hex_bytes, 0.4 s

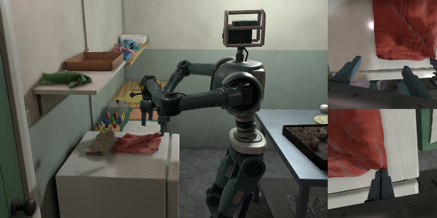R -9 743 1766, 0 100 -1, 5 1 100, 1. L -87 585 1557, -7 100 1, 33 1 95, 85. Base. Camera 773, 0 32 95, 100 0 0

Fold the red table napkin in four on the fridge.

800800800800800800FFF70E83090081583162E5E8800800800
